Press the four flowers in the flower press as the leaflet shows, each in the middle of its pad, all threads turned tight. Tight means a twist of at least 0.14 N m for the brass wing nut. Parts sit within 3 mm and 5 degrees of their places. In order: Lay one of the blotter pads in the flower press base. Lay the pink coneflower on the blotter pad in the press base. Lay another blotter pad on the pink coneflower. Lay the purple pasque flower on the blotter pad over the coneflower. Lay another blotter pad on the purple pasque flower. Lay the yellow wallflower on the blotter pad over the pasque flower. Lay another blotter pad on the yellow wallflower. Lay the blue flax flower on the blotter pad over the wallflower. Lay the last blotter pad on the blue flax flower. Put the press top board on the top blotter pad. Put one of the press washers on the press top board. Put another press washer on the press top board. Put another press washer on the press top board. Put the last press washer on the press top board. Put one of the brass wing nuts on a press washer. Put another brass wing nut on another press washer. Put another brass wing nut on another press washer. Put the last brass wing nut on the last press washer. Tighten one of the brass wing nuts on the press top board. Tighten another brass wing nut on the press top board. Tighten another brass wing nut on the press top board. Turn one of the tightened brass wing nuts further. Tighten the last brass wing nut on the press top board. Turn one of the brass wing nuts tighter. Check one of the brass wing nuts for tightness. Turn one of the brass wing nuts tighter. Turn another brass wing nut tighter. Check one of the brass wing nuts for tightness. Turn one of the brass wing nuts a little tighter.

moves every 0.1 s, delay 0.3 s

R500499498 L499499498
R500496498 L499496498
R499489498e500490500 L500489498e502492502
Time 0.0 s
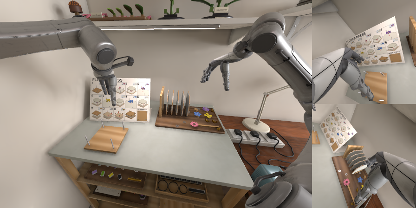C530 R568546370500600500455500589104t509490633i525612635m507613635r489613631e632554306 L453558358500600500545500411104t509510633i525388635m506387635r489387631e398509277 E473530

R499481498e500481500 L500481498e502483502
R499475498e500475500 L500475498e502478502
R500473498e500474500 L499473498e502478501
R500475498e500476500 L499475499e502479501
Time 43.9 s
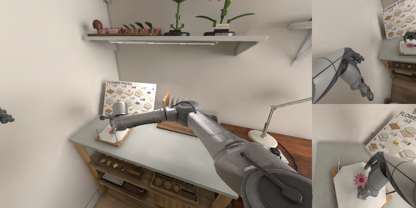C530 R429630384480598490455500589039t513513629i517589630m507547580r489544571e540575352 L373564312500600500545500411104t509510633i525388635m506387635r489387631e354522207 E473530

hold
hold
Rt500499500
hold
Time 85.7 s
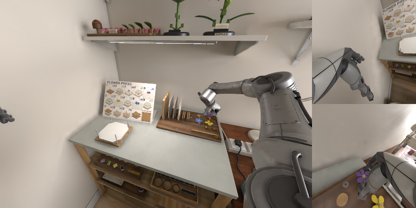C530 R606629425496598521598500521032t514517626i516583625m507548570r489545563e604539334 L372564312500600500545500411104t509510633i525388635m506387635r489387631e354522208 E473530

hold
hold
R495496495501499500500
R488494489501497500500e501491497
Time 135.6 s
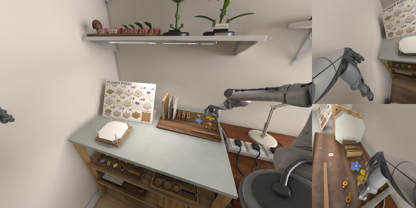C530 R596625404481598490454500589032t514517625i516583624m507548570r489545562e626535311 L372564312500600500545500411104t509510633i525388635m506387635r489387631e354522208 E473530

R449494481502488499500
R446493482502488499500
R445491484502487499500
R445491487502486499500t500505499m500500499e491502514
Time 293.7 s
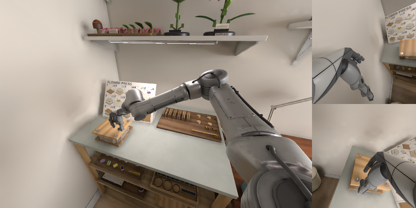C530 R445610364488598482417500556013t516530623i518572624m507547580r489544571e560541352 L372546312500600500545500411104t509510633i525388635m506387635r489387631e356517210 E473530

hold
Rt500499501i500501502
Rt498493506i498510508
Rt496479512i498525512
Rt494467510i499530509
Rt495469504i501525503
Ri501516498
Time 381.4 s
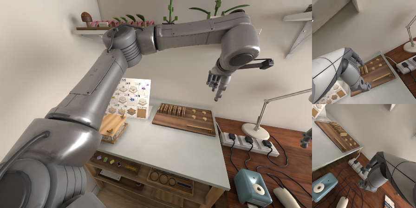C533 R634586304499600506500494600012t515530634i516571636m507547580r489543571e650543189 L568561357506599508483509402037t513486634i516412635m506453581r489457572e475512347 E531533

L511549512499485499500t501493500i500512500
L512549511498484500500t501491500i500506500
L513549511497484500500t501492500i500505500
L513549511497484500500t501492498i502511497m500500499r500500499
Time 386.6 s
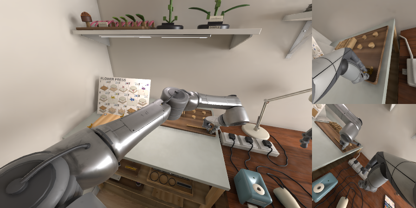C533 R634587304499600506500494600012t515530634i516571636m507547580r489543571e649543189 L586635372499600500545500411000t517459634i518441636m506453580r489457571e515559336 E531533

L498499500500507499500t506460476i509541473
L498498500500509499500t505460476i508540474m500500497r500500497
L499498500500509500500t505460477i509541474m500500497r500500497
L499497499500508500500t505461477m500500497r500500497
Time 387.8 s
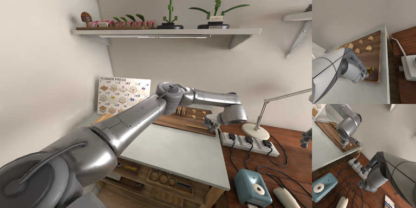C533 R634586304499600506500494600012t515530634i516571636m507547580r489543571e649543189 L586631372500600500529500404000t518455633i518443636m507453571r489455562e510554340 E531533

Lt505462478
L498498499t505462478
L498499499t505462478
Lt505462478
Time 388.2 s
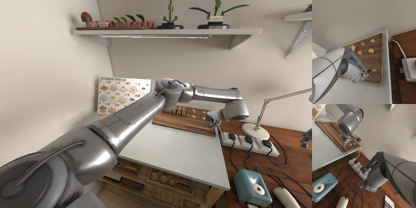C533 R634586304499600506500494600012t515530634i516571636m507547580r489543571e649543189 L586625372500600500529500404000t518455633i518443636m507452568r489454560e509551340 E531533

Lt505462478
Lt505462478
L498498499500501500500t504462478
L498494499500502500500t504462478
L498487500500504499500t504462478
L499476500500509499500t504462479e491491506
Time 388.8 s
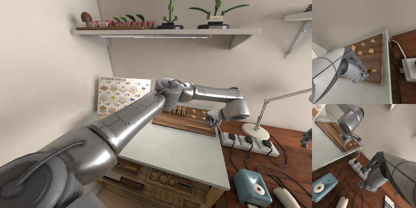C533 R634586304499600506500494600012t515530634i516571636m507547580r489543571e649543189 L586625372499600500529500404000t518455633i518443636m507452568r489453560e509551340 E531533

L498466500500513500500t504462479
L498457499500515500500t504462479
L499452499500517500500t504462479
L499450499500519500500t504462479
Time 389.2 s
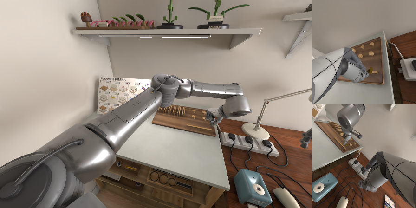C533 R634586304499600506500494600012t515530634i516571636m507547580r489543571e649543189 L586618372500600500520500402000t518455634i518443636m507452568r489453560e506548342 E531533

L498450500500519500500t504462479
L498451500500519500500t504462479
L499453500499519500500t504462479
L498463499499518500500t504462479
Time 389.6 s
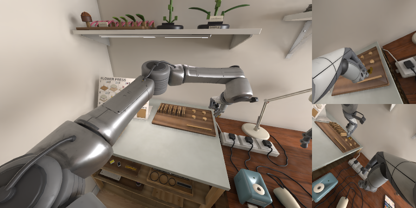C533 R634586304499600506500494600012t515530634i516571636m507547580r489543571e649543189 L586598372500600500494500400000t518455634i518443636m507452568r489453560e499536345 E531533

L498475500500518499500t504462479
L498494500500517499500t504462479
L499507500499514499500t504462479
L498512500499510500500t504462479
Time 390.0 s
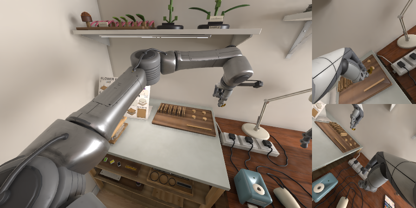C533 R634586304499600506500494600012t515530634i516571636m507547580r489543571e649543189 L586581372499600500467500405000t518455634i518443636m507452568r489453560e491527347 E531533

L498511499500506500500t504462479
L498507499500503500500t504462479
L499502499500501499500t504462479
Lt504462479
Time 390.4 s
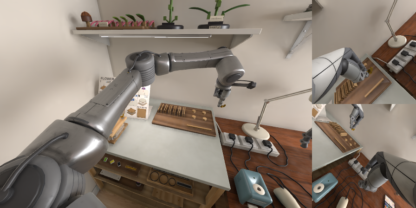C533 R634586304499600506500494600012t515530634i516571636m507547580r489543571e649543188 L586584372499600500450500413000t518455634i518443636m507452568r489453560e486530349 E531533

Lt504462479
Lt504462479
Lt504462479 B500500506
Lt504462479 B500500516
Lt504462479 B500500529
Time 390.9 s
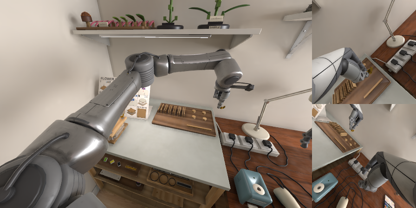C533 R634586304499600506500494600012t515530634i516571636m507547580r489543571e649543189 L586585372500600500449500414000t518455634i518443636m507452568r489453560e485531350 E531533

Lt504462479 B500501540
Lt504462479 B500501551
Lt504462479 B500501560
Lt504462479 B501501568
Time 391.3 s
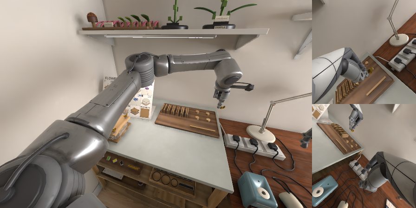C533 R634586304499600506500494600012t515530634i516571636m507547580r489543571e649543189 L586585372500600500449500414000t518455634i518443636m507452568r489453560e485531350 E531533

Lt504462479 B501501574
Lt504462479 B500501578
Lt504463479 B500501580
Lt504463479i509543472 B500501580
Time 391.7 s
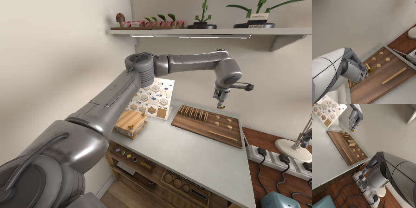C533 R634586304499600506500494600012t515530634i516571636m507547580r489543571e649543189 L586585372500600500449500414000t518455634i518443636m507452568r489453560e485531350 E531533

Lt504463479 B500501579
Lt504463479 B500501574
Lt504463479 B501500568
Lt504463479 B500500561
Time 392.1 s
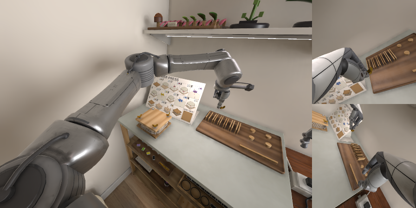C533 R634586304499600505500495600012t515530634i516571636m507547580r489543571e649543188 L586585372500600500449500414000t518455633i518443636m507452568r489453560e485531350 E531533

Lt504463479 B500501553
Lt504463479 B500501542
Lt504463479 B501500530
Lt504463479 B500500518
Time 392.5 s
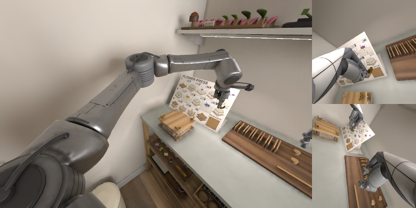C533 R634586304499600505500495600012t515530634i516571636m507547580r489543571e650543188 L587585372500600500449500414000t518455633i518443636m507452568r489453560e485531350 E531533

Lt504463479
Lt504463479
Lt504463479
Lt504463479
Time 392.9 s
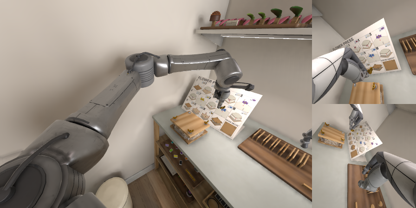C533 R634586304500600505500495600012t515530634i516571636m507547580r489543571e650543188 L587585372500600500449500414000t518455633i518443636m507452568r489453560e485531350 E531533

Lt504463479
Lt503463479
Lt503463479
Lt503463479
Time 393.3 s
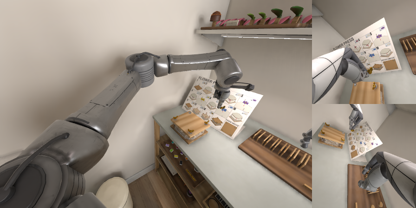C533 R634586304499600506500494600012t515530634i516571636m507547580r489543571e649543189 L586585372500600500449500414000t518455633i518443636m507452568r489453560e485531350 E531533

Lt503463479
Lt503463479
Lt503463479
Lt503463479 E489500
Lt503463479 E463501
Lt503463479 E429501
Lt503463479 E396502
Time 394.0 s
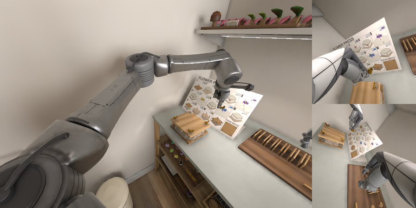C533 R634586304499600506500494600012t515530634i516571636m507547580r489543571e649543189 L586585372500600500449500414000t518455633i518443636m507452568r489453560e485531350 E531533

Lt503463479 E375502
Lt503463479 E370503
Lt503463479 E382502
Lt503463479 E411502
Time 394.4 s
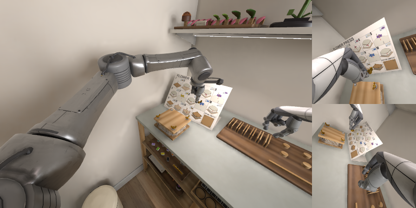C533 R612586333498600505477494597012t515530634i516571636m507547580r489543571e654543224 L550585388500600500470500405000t518455633i518443636m507452568r489453560e456531343 E517533

Lt503463480 E447501
Lt508464480
hold
hold
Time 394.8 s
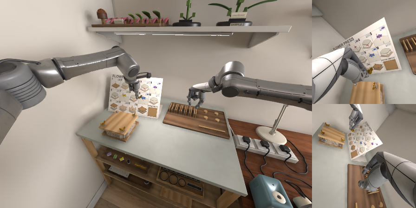C534 R545586373496600504433494574012t515530634i516571636m507547580r489543571e634542298 L464585391500600500520500402000t518455633i518443636m507452568r489453560e404531306 E488534

Li510542472
Li509542472
Lt508465479
L499497498500499500500
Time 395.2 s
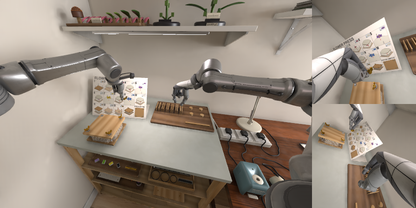C534 R532586377496600503427494568012t515530634i516571636m507547580r489543571e628542309 L450585387500600500529500404000t518455634i518443636m507452568r489453560e397530298 E483534

L497492498500497500500t508464479
L494485498500495500500
L490475498501490500500t503462479i509542472
L483468497501486501500t503462479
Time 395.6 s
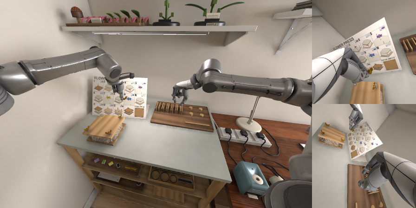C534 R532586377496600503427494568012t515530634i516571636m507547580r489543571e627542310 L450584387500600500529500404000t518456633i518444636m507452568r489453560e397530298 E483534

L475467497500483501500t503462479
L468473497500481501500t503462479
L463485496501480501500t503462479
L460500496501480501500t503462479
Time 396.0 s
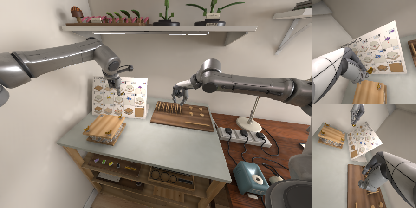C534 R532586377496600503427494568012t515530634i516571636m507547580r489543571e627542309 L446575387500600501542501409000t518456633i518444636m507452568r489453560e398525297 E483534

L461516497500480501500t503462479
L465529497500481501500t503462479
L470537497500481501500t503462479
L474542497501481501500t503462480
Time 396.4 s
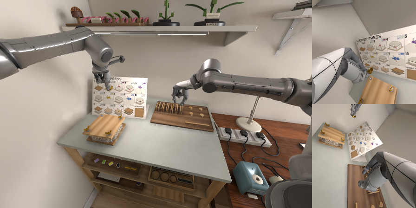C534 R532586377496600503427494568012t515530634i516571636m507547580r489543571e627542310 L431569386499600501566502425000t518456633i518444636m507452568r489453560e397520294 E483534

L478544497501480501500t503462480
L481544497501481501500t503462479
L485542497500483501500t503462479
L489537497500485501500t503462479
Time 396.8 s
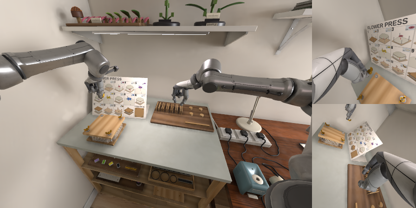C534 R532586377496600503427494568012t515530634i516571636m507547580r489543571e628542310 L418584386498600501584503446000t518456633i518444636m507452568r489453560e395527296 E483534

L492530498500488501500t503462479
L494522498501491501500t503462479
L497513498501494500500t503462479
L498507498500497500500t503462479
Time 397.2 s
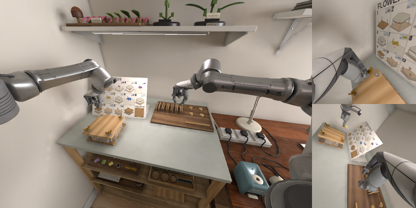C534 R532586377496600503427494568012t515530634i516571636m507547580r489543571e628542309 L411602385496600501595504469000t517456634i518444636m507452568r489453560e398536300 E483534

Lt503462479
Lt503462479
Lt503462479
Lt503462479
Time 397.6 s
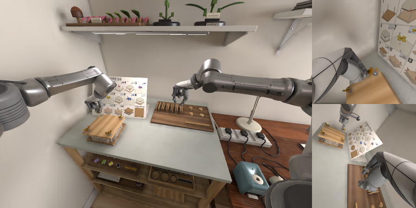C534 R532586377496600503427494568012t515530634i516571636m507547580r489543571e628542309 L410609385496600501598504479000t517456634i518444636m507452568r489453560e400541301 E483534

L499499499t503462479
Lt503462479
Lt503462479
Lt503462479
L499500499t503462479
L499502500t503462479
L498505501500500501500t503462479
L497508502500500502500t503462479
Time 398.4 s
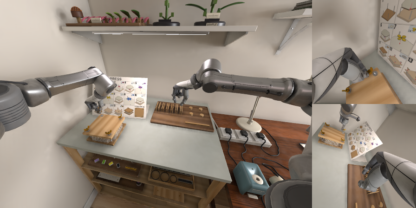C534 R532586377496600503427494568012t515530634i516571636m507547580r489543571e628542310 L410609385496600501598504479000t517456634i518444636m507452568r489453560e400541301 E483534

L497509503t503462479
L498508501t503462479
L499507499t503462479
L499505498t503462479
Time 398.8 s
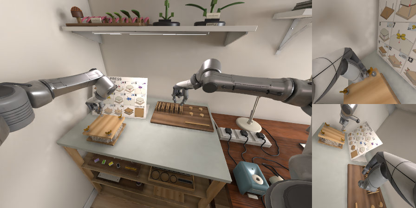C534 R532586377496600503427494568012t515530634i516571636m507547580r489543571e628542310 L409612386494600500598506479000t517456634i518444636m507452568r489453560e402543302 E483534

L499503499t503462479
Lt503462479
L499501499t503462479
Lt503462479
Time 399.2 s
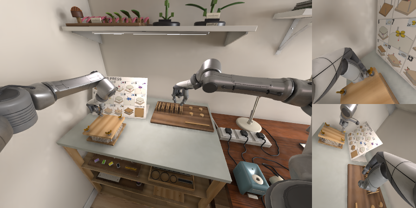C534 R532586377496600503427494568012t515530634i516571636m507547580r489543571e628542309 L408615387494600500598506479000t517456634i518444636m507452568r489453560e402545303 E483534

L498500498t503462479
L499499497t503462479
L500499496t503462479
L501499497t503462479
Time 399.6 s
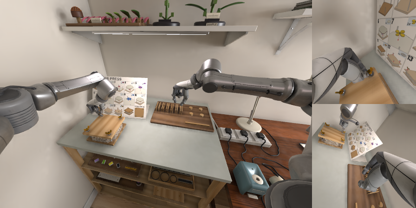C534 R532586377496600503427494568012t515530634i516571636m507547580r489543571e628542310 L408615387494600500598506479000t517456634i518444636m507452568r489453560e403545303 E483534

L501499498t503462479
L501499499t503462479
L501499500t503462479
L500499500t503462479
